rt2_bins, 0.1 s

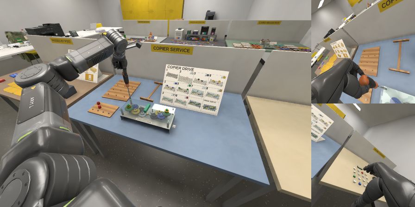R 405 -411 223, 42 2 -91, 91 5 42, 96, tips 15 -12 123, 21 106 124, 4 106 125, -13 107 122, -28 104 102. L 483 599 290, 0 0 -100, -52 -86 0, 12, tips 15 -26 124, 16 -61 125, 7 -45 62, -11 -43 56, -22 -42 51. Base. Head 37 38. Camera 79 53 591, 60 47 -64, 60 -80 -2

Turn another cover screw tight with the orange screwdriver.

0 128 128 128 128 128 128 0 128 128 128 128 128 128 128 128 128 128 128 128 128 128 128 127 128 128 128 128 174 255 128 128 128 128 128 128 128 128 128 128 128 128 128 128 128 128 128 128 128 128
